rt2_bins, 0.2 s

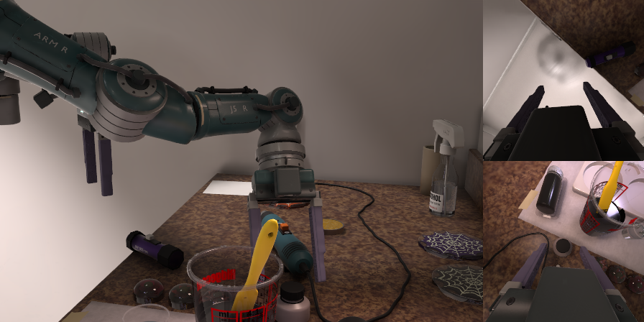R 375 -397 56, -22 -46 -86, -91 42 0, 68. L 241 -14 106, 0 0 -100, 0 -100 0, 80. Camera 0 -880 359, 51 82 -24, 85 -53 0

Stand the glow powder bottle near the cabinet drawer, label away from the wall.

0 126 125 113 128 128 128 38 128 128 128 128 128 128 0
